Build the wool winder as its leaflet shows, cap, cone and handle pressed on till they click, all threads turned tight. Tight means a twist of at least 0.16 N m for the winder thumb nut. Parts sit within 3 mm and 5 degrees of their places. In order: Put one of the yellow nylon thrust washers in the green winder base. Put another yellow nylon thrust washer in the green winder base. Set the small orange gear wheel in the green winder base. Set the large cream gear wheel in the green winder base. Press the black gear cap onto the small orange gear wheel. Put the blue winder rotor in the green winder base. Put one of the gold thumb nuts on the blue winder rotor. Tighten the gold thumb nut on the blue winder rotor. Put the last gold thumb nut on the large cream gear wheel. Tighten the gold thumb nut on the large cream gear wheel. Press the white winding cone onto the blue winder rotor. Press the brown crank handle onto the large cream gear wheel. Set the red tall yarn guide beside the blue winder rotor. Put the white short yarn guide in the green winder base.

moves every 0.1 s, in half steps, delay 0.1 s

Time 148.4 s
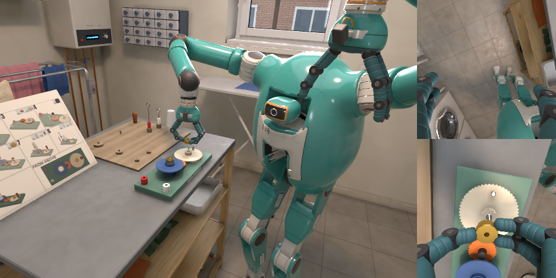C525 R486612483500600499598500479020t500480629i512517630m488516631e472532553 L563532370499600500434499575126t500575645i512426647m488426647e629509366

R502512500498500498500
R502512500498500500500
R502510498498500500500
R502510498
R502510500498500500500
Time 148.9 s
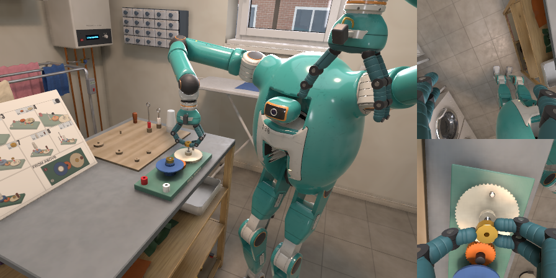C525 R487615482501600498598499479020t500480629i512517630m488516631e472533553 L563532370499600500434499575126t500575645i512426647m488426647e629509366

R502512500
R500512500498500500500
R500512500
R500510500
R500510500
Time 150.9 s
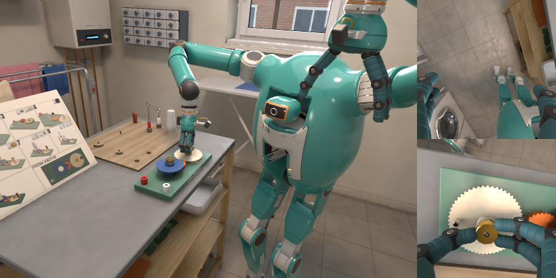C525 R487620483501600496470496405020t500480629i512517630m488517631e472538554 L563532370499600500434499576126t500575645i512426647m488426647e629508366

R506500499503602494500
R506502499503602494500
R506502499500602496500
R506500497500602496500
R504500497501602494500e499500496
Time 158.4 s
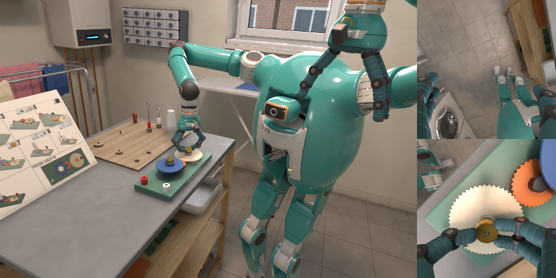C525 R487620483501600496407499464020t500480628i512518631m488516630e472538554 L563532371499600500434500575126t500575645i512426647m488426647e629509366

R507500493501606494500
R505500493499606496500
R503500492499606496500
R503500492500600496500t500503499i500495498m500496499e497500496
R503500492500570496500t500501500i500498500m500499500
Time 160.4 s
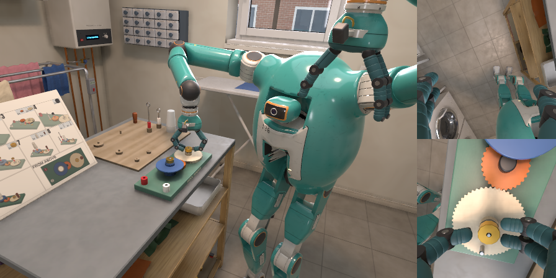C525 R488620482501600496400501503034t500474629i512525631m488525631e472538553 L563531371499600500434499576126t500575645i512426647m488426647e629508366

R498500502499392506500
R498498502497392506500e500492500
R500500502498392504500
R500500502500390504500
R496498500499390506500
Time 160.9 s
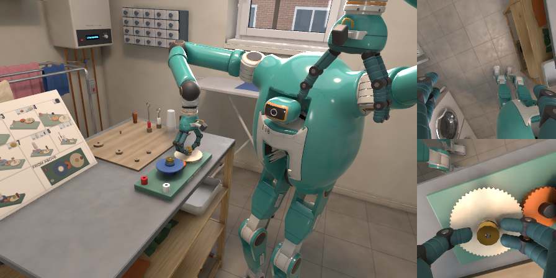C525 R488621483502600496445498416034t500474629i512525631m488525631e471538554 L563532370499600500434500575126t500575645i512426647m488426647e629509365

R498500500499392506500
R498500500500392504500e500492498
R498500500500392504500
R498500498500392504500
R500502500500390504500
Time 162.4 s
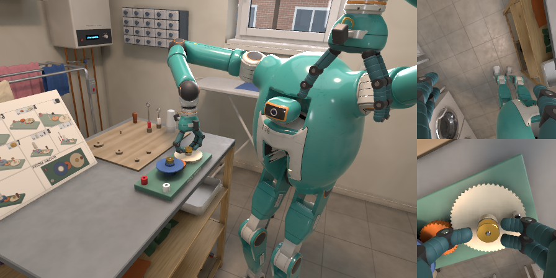C525 R488620482502600497561502579034t500474629i512525631m488525631e471536552 L563532370499600500434499575126t500575645i512426647m488426647e629509366

R500500502500400504500t500501499i500499499m500499499
R500500500500438502500t500501498i500499498m500499498
R500500498500478502500t500501498i500499498m500500498
R500500498500496500500t500503498i500497498
Rt500503499m500498499
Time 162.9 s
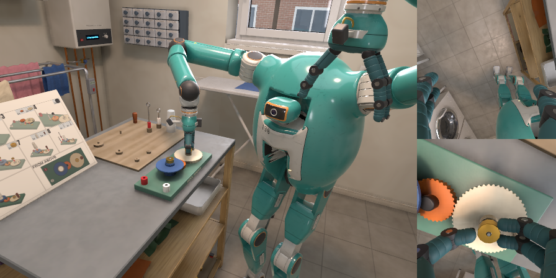C525 R488620482501600496497504600024t500479628i512521630m488520629e471536552 L563532371499600500434499575126t500575645i512426647m488426647e629509366

Rt500504499i500494499m500496499
R500498500500508500500
R500498500500546498500m500495499
R498500500500586496500t500504499i500494498e502496498
R498500500500604496500
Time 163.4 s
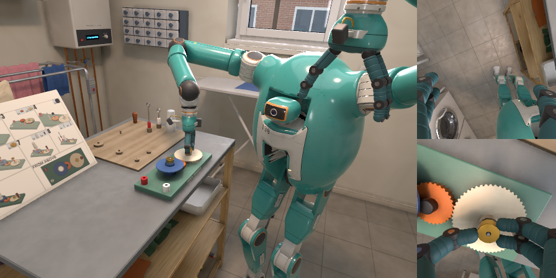C525 R488620482502600496511504599021t500481628i512520630m488519630e471536552 L563532371499600500434499575126t500575645i512426647m488426647e629509366

R500500500502606496500
R500500500503608494500t500505498m500495498
R500500500501608494500i500494498m500495498
R500500500500608496500
R502500502500606496500e500498500
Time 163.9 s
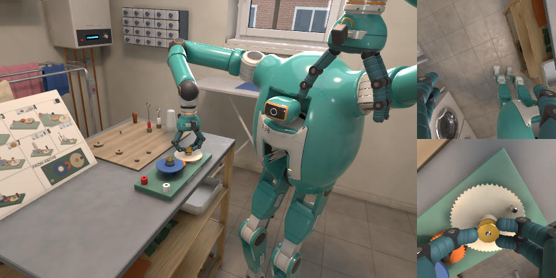C525 R487620482502600496590500544020t500482628i512519631m488518630e471536553 L563532370499600500434499576126t500575645i512426647m488426647e629509366

R502500502500606496500
R502500500503608494500
R502500500503606494500
R504500500500608496500
R504500500500608496500e502498502
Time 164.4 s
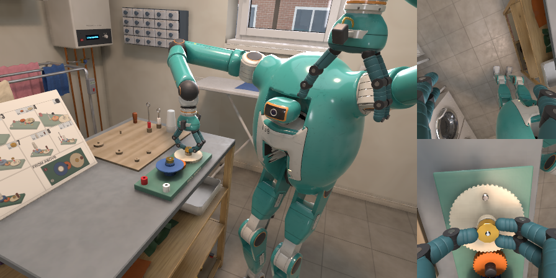C525 R487620482501600497586497449020t500481628i512519631m488518630e471537553 L563532371499600500434499575126t500575645i512426647m488426647e629509366

R504500500501606494500
R504500500501608494500
R506502501501608494500
R506502499500606496500
R506502499500606496500e499500496
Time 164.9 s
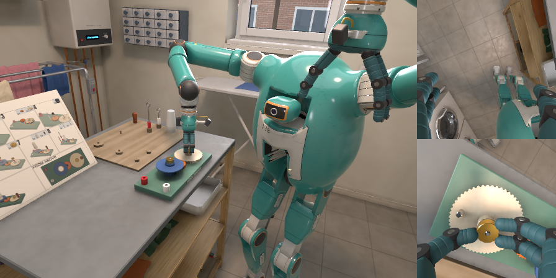C525 R487620483501600496501496400020t500481628i512518631m488517630e472537554 L563532371499600500434499576126t500575645i512426647m488426647e629508366

R506502497501608494500
R506502497501608494500
R504500497501608494500
R504500497501606494500
R505502495501606494500
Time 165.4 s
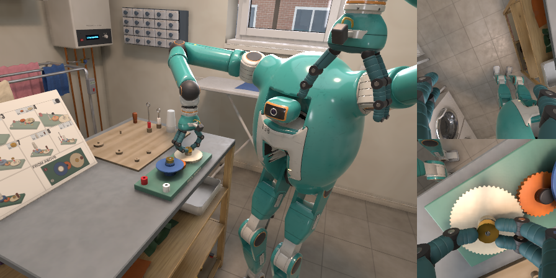C525 R488620483501600496416499446020t500481628i512518631m488518630e472538554 L563532371499600500434500575126t500575645i512426647m488426647e629509366

R505502495502606496500e497500494
R503502494500608496500
R503502494501608494500
R501502494501608494500
R501502494500600496500t500504498i500495497m500496499
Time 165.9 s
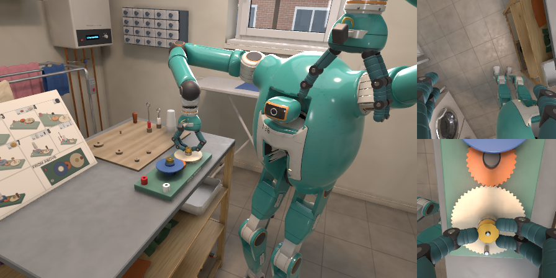C525 R488620482501600496409503542020t500482628i512519631m488518630e471539554 L563532371499600500434499575126t500575645i512426647m488426647e629509366

R500502496500568496500t500501500i500498500m500499500
R500502496500532498500t500499500i500501500m500501500e499496496
Rt500498500i500502500m500502500
R500502498500502500500t500496500i500503500m500503500
Rt500495500i500504500m500504500
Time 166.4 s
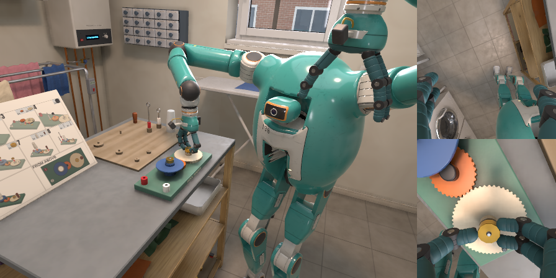C525 R488620482501600496443504582023t500481629i512520631m488520630e471539553 L563532370499600500434499575126t500575645i512426647m488426647e629509366

Ri500504500
hold
R500500500500492500500t500498500
R500500500500454502500t500499501
R502500502500414504500t500499501i500499500
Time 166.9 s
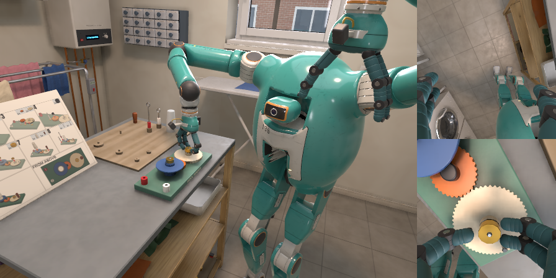C525 R488621482501600496441504581032t500476629i512525631m488524630e471539553 L563532370499600500434499575126t500575645i512426647m488426647e629509366

R502500502498396504500m500500501
R500500502498394504500
R500500502499392506500e500492498
R500500502499392506500
R500500502500390504500
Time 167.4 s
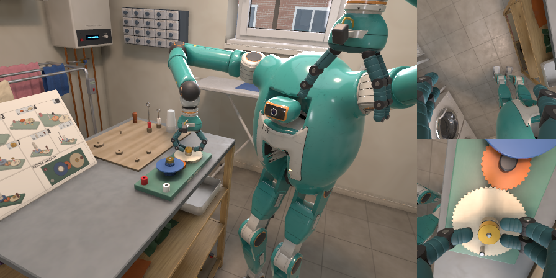C525 R488621482501600496400501503033t500475630i512524631m488524631e471539553 L563532371499600500434499575126t500575645i512426647m488426647e629509366

R500500502500390504500
R498500502500394504500
R498500502500392504500e500492500
R498500500498392504500
R498500500498392504500
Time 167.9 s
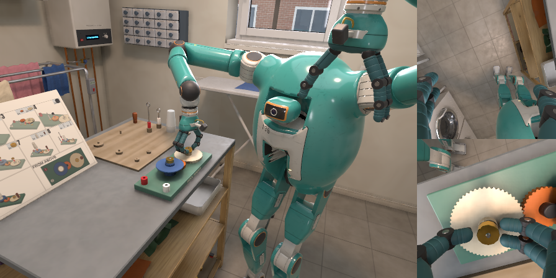C525 R488621483501600497445498416033t500475630i512524631m488524631e471538553 L563532371499600500434499575126t500575645i512426647m488426647e629509366

R498500500499390506500
R498500500499392506500
R500500500500392504500e500492496
R498500500500390504500
R498500498498392504500
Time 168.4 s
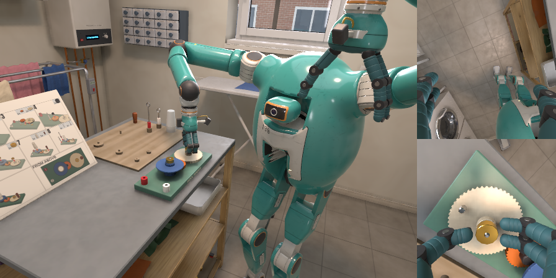C525 R488621483502600496542496410033t500475630i512524631m488524631e472537553 L563532370499600500434499575126t500575645i512426647m488426647e629509366

R500502500500392504500
R498500498499392506500
R500500498497390506500e500494496
R500500498500390504500
R500498498500392504500
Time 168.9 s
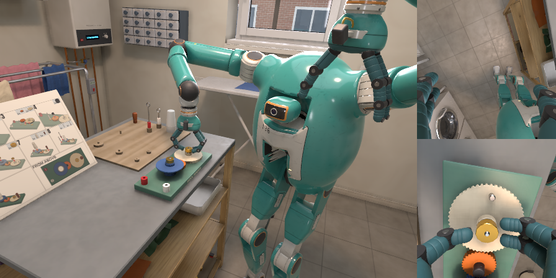C525 R487621482501600496599498489033t500475630i512524631m488524631e472536553 L563532370499600500434499575126t500575645i512426647m488426647e629508366

R500500498500392504500
R500500498497392506500
R500500498497392506500e500494498
R502500500500394504500t500504500i500495500m500495500
R502500500500392504500t500511500i500489500m500489500
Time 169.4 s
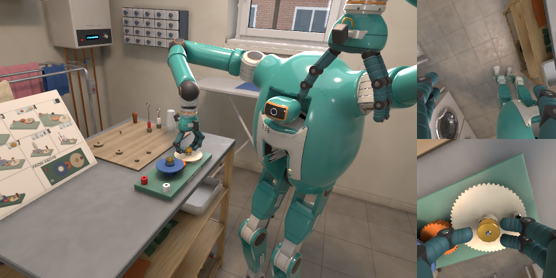C525 R487621482501600496562502579033t500475630i512524631m488524631e471536552 L563532370499600500434499575126t500575645i512426647m488426647e629508366

R502500500500400504500t500502499i500498499m500498499
R500500500500436504500t500502498i500498498m500499498
R500500498498476502500t500502497i500497497m500499498
R500500498t500501499i500498498m500500499
Rt500501500i500497499m500499500
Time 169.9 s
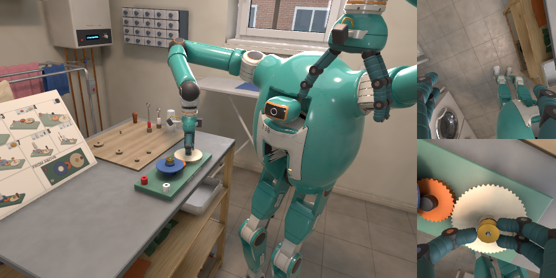C525 R488621482501600496497504600023t500480628i512520630m488519630e471536552 L563532371499600500434499575126t500575645i512426647m488426647e629508366

R500500498500508500500t500502500i500496499m500498500
R498500498502546498500
R498500500502586496500t500502499i500495498m500496499e498496498
R500500500500604496500t500503499m500496498
R500500500500608496500i500495498m500495498
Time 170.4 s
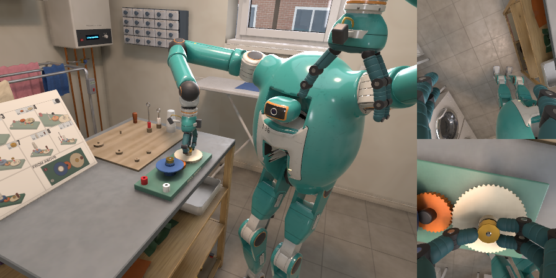C525 R488621482501600496530503595022t500481628i512520631m488519630e471536552 L563532371499600500434499575126t500575645i512426647m488426647e629509366

R500500500501608494500m500496498
R500500500501608494500t500505498i500494498m500495498
R500500500500608496500e500498500
R500500500502606496500i500494498
R500500500501606494500
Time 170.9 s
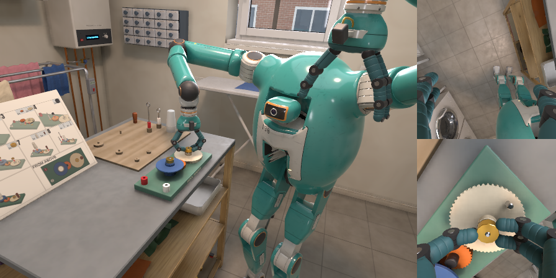C525 R487621482501600496597500526021t500481628i512519630m488518630e471536553 L563532371499600500434499575126t500575645i512426647m488426647e629509366

R502500502501608494500
R502500502501608494500
R504500500503608494500e500498500
R504500500502608496500
R504500500500606496500
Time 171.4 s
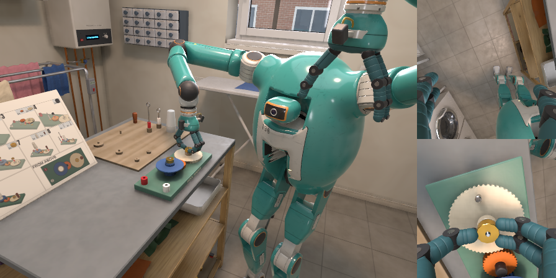C525 R487621483501600496573496432020t500481628i512519631m488518630e472537553 L563532371499600500434499575126t500575645i512426647m488426647e629509366

R504500500501608494500
R506500501501606494500
R506500499500606496500e498500500
R506500499500608496500
R506500499501608494500
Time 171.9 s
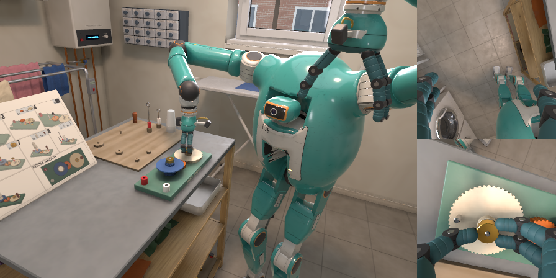C525 R487621483501600496482497402020t500481628i512518631m488518630e472538554 L563532371499600500434499575126t500575645i512426647m488426647e629509366

R504500497501606494500
R504500497500608496500
R504500497500606496500e500500496
R504500497501608494500
R505500495501608494500
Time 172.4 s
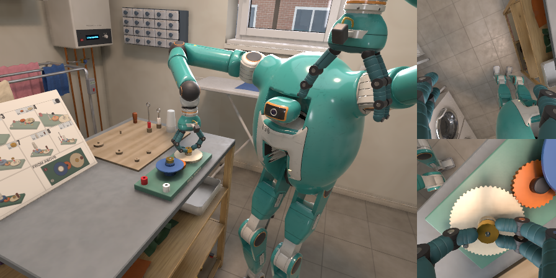C525 R488621483501600496407499463020t500481628i512518631m488518630e471539554 L563532371499600500434500575126t500575645i512426647m488426647e629509366

R503500494501606494500
R503500494500606496500e497502496
R503502494500608496500
R501502494501600494500t500504499i500496498m500496499
R500500496500570496500t500501500i500498500m500498500
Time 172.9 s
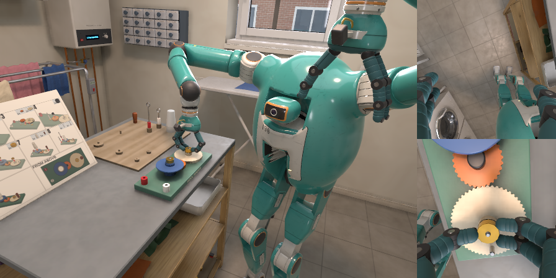C525 R488621482501600496419503559021t500482628i512519631m488519630e471539553 L563532371499600500434500575126t500575645i512426647m488426647e629509366

R500500496500532498500t500499500i500501500m500501500
R500502498500510500500t500497500i500502500m500502500
R500502498t500496500i500503500m500503500
R500500500500500500500t500495500i500504500m500504500
R500500500
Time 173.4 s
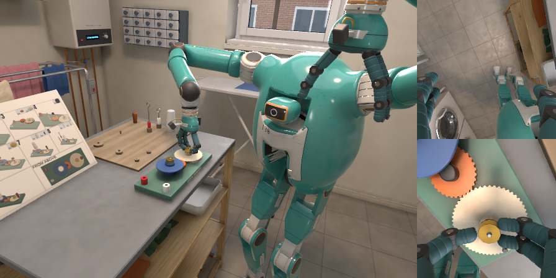C525 R488621482501600496443504582026t500479629i512522631m488521630e471540553 L563532370499600500434499575126t500575645i512426647m488426647e629509366

hold
R500500500500492500500
R500500500500454502500t500499500
R502500502500414504500i500500499e502492498
R502500502500396504500
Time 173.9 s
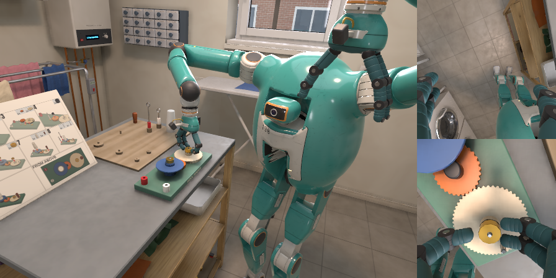C525 R488621482501600496432504573032t500475629i512525631m488524631e471540553 L563532370499600500434499575126t500575645i512426647m488426647e629509366

R500500502500392504500t500499501
R502504502500392504500
R500500502498390504500
R500500502498392504500e500492500
R500500502499392506500
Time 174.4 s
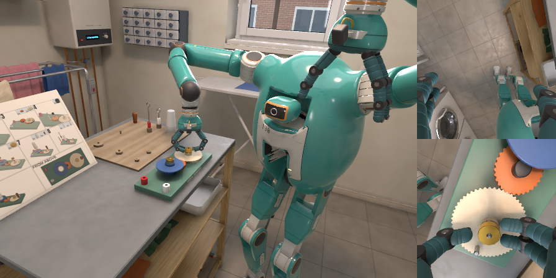C525 R488621482502600496402501482034t500474630i512525630m488524631e471539554 L563532370499600500434499576126t500575645i512426647m488426647e629508366

R498500502499394506500
R496498500500392504500
R498500502500392504500
R500500502500392504500e500492498
R498500500500392504500
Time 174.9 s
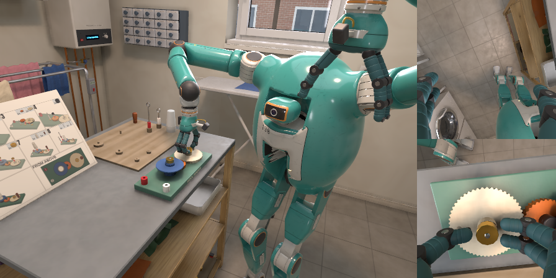C525 R488621483501600496463497407034t500474630i512525630m488524631e471538554 L563532370499600500434499575126t500575645i512426647m488426647e629509366

R498500498497392506500
R498502500498390504500
R498500500500390504500
R498500498499394506500e500492496
R500500498499392506500
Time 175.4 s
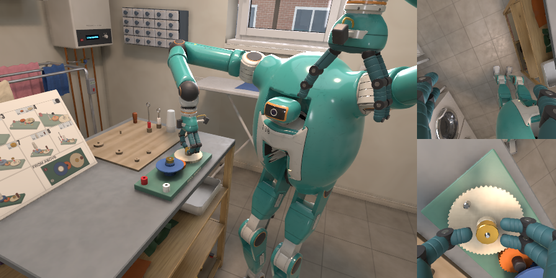C525 R487621483502600496560496420034t500474630i512525630m488524631e471538553 L563532371499600500434499575126t500575645i512426647m488426647e629509366

R500500498500392504500
R500502500500390504500
R498500498498392504500
R500500498498392504500
R500500498499392506500e499492494
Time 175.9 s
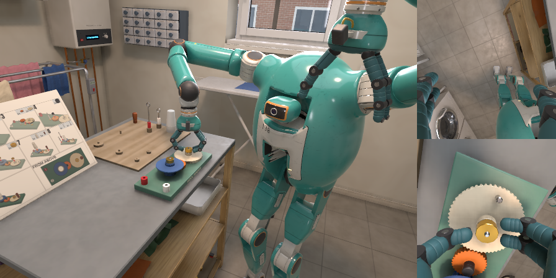C525 R487621482502600496600499509034t500474630i512525630m488524631e471537553 L563532370499600500434499576126t500575645i512426647m488426647e629508366

R500500498499392506500
R500498498499392506500
R502500500500392504500t500505500i500496500m500496500
R502500500500392504500t500512500i500488500m500489500
R502500500498400504500t500504498i500497499m500497499
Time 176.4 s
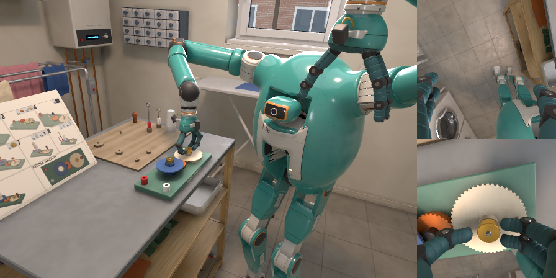C525 R488621482501600496544503590032t500475630i512524630m488524631e471536552 L563532370499600500434499575126t500575645i512426647m488426647e629508366

R502500498498436502500t500500499i500499500m500498500
R500500498500478502500t500500498i500496498m500497499
Rt500507496i500490496m500491496
R498500500500500500500t500513493i500486494m500487494
Rt500513493i500485493m500487493
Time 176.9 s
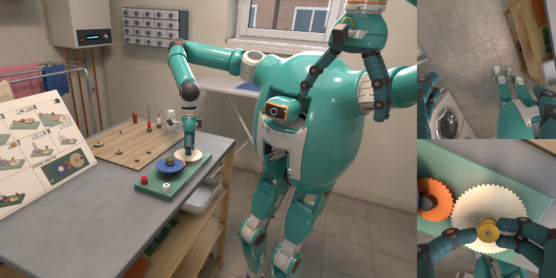C525 R488621482501600496498504600021t500481628i512520631m488518630e471536552 L563532371499600500434499575126t500575645i512426647m488426647e629508366

Rt500513493i500485493m500486493
R499498496500508500500e499492496
R499498496500546498500
R499500496500586496500t500513493
R498500498499606496500
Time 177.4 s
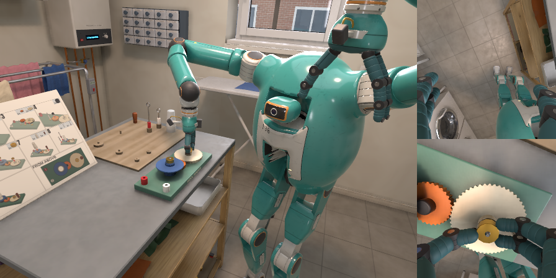C525 R488621482502600497511503599020t500481628i512519631m488517630e471535551 L563532371499600500434499575126t500575645i512426647m488426647e629509366

R498500498500610496500
R498500500500612496500e500498502
R498500500500612496500
R500500500500608496500
R500500502500610496500
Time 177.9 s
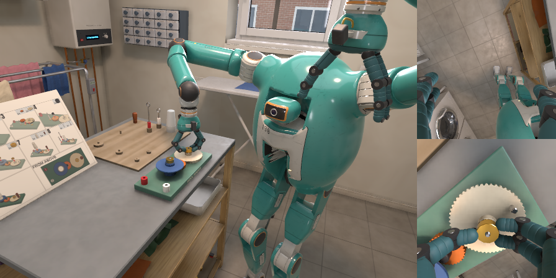C525 R487621482501600496590500543020t500481628i512519631m488517631e471536552 L563532370499600500434499575126t500575645i512426647m488426647e629509366

R500500502501610494500
R502500502501608494500e502498502
R504500502500608496500
R504500502501610494500
R504500500501610494500
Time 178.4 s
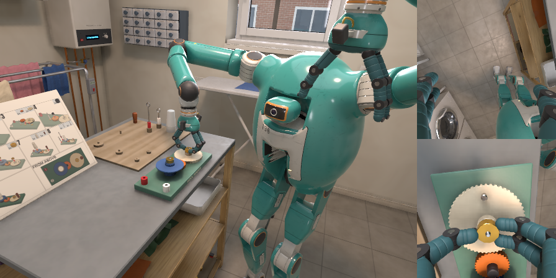C525 R487621482501600496583497445020t500482628i512519631m488517631e471537553 L563532370499600500434499575126t500575645i512426647m488426647e629509366

R506500501501608494500
R506500501501610494500e500500500
R506500499501610494500
R506500499501608494500
R506500497500604496500
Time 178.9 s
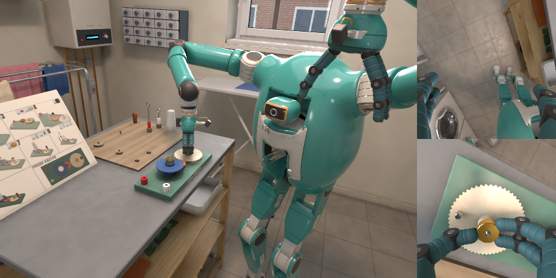C525 R487621483501600497496497400020t500481628i512519632m488517631e471538553 L563532371499600500434500575126t500575645i512426647m488426647e629509366

R506500497500584496500
R506500497499560496500
R507500495498550498500t500513494i500485491m500486492e500496498
R507500495500548498500
R507500495500548498500
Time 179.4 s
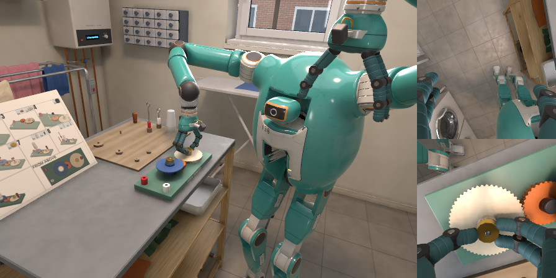C525 R487621483501600496430498428020t500481628i512519632m488517631e472538554 L563532371499600500434500575126t500575645i512426647m488426647e629509366

R505500495500548498500
R505500495498548498500
R505500495499546496500
R505500495500548496500
R505500495500548498500
